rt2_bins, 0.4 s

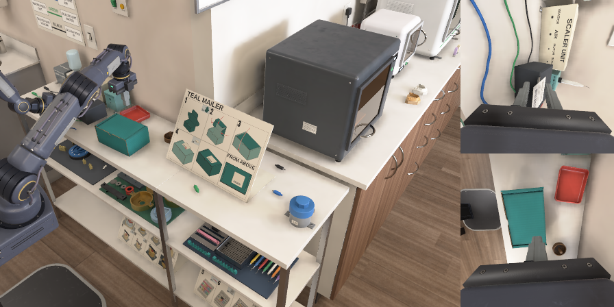R 630 -37 1057, 4 7 -100, 100 7 4, 0. L 563 316 940, 90 -7 -43, 43 -3 90, 32. Base. Camera -254 -1287 1937, 62 49 -62, 62 -79 -1

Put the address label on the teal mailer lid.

0 128 128 128 128 128 128 255 128 128 128 128 128 128 248 128 128 128
